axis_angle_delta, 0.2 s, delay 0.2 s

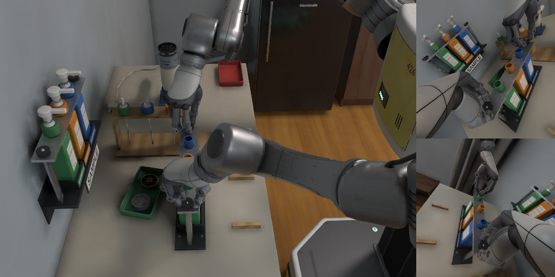R 619 -24 958, -1 -1 -100, 46 89 -1, 18, tips 16 33 134, 26 67 135, 6 67 135, -11 45 62. L 617 229 958, -1 0 -100, -88 48 1, 17, tips 16 -34 134, 26 -67 135, 7 -69 135, -11 -45 61. Base. Camera 575 807 1638, 0 -75 -66, -100 2 -2

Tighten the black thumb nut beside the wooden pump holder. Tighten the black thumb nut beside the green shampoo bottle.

right position: 0.0 -0.1 0.0; rotation: 0.02 -0.01 -1.00 28.9; gripper: 0.3; thumb: 0.1 1.5 -0.4; index: -0.2 -0.8 -0.3; middle: 0.0 -0.7 -0.2; ring: -0.1 0.1 -0.2
left position: 0.3 0.2 0.0; rotation: 0.00 0.00 -1.00 28.1; gripper: 0.3; thumb: 0.0 -1.4 -0.5; index: -0.1 0.8 -0.3; middle: 0.0 0.8 -0.3; ring: 0.0 -0.1 0.0
base: 0.0 0.0 0.0
